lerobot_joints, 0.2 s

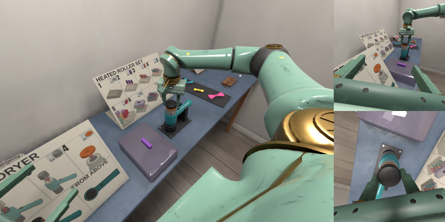R joints 85 63 -92 96 -125 98 -124, 460 -374 191, 0 0 -100, 79 62 0, 50. L joints -8 28 -8 142 83 -55 150, 349 83 291, 51 -85 -13, -85 -48 -23, 110. Torso joints 437. Base. Camera 99 -52 626, 54 -45 -71, -64 -77 0
{"right_j1.pos": 85.1, "right_j2.pos": 63.0, "right_j3.pos": -91.6, "right_j4.pos": 96.3, "right_j5.pos": -124.8, "right_j6.pos": 98.0, "right_j7.pos": -124.4, "right_grip.pos": 46, "left_j1.pos": -7.8, "left_j2.pos": 27.5, "left_j3.pos": -8.4, "left_j4.pos": 141.9, "left_j5.pos": 82.7, "left_j6.pos": -55.4, "left_j7.pos": 149.5, "left_grip.pos": 100, "t1.pos": 436.7, "forward.pos": 0.0, "left.pos": 0.0, "turn_left.pos": 0.0}

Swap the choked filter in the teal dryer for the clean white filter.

{"right_j1.pos": 82.5, "right_j2.pos": 63.3, "right_j3.pos": -88.2, "right_j4.pos": 96.6, "right_j5.pos": -126.3, "right_j6.pos": 99.1, "right_j7.pos": -98.9, "right_grip.pos": 40, "left_j1.pos": -7.8, "left_j2.pos": 27.6, "left_j3.pos": -8.4, "left_j4.pos": 141.9, "left_j5.pos": 82.8, "left_j6.pos": -55.4, "left_j7.pos": 149.5, "left_grip.pos": 100, "t1.pos": 436.7, "forward.pos": 0.0, "left.pos": 0.1, "turn_left.pos": 0.0}
